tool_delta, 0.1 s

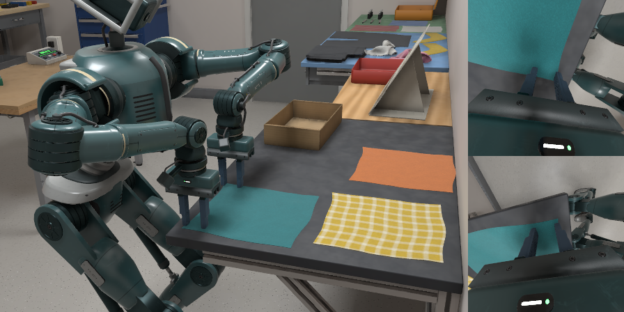R -106 564 1025, 0 100 0, -93 0 36, 34. L -25 562 1226, 0 100 0, -93 0 38, 34. Base. Camera 1358, -1 37 93, 100 4 0

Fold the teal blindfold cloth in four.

R500500502 L500500503 B500500500
